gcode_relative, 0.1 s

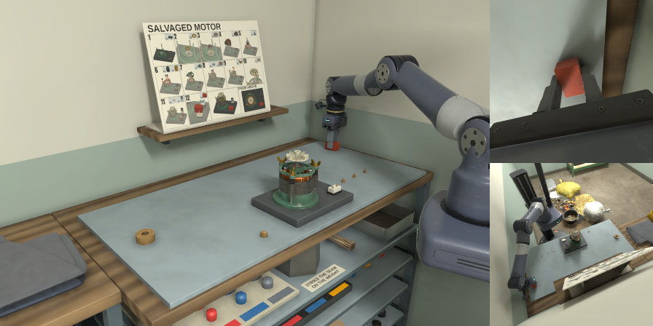R 562 -458 34, 1 0 -100, -13 -99 0, 32. Base. Camera 112 1000 514, 47 -81 -35, -87 -50 0

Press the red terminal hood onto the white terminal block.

G91 G1 X0.1 Y0.0 Z0.4 A0.0 B0.0 C0.0 S0.0
